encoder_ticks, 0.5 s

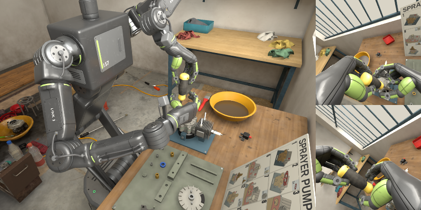R joints 30 33 -30 100 115 -56 26, 427 -21 1059, -53 85 -5, 85 52 -5, 47, tips 15 15 124, 23 77 125, 6 77 125, -10 41 61, -22 39 56. L joints 128 4 -108 103 97 -91 131, 424 -15 1119, 1 -7 -100, -77 -63 4, 25, tips 15 -28 124, 22 -69 126, 3 -67 125, -12 -62 121, -28 -63 109. Torso joints 451. Base. Camera 651 -596 1476, -40 70 -60, 87 48 -2
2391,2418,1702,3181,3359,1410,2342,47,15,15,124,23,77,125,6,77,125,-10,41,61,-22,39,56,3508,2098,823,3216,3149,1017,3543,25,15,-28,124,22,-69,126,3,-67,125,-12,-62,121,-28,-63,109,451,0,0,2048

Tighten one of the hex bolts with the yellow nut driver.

2391,2418,1702,3182,3359,1410,2342,46,15,16,124,23,77,125,6,77,125,-10,41,65,-21,39,59,3508,2098,824,3216,3150,1017,3543,10,18,-54,113,20,-49,120,4,-57,121,-12,-62,122,-28,-63,109,451,0,0,2048
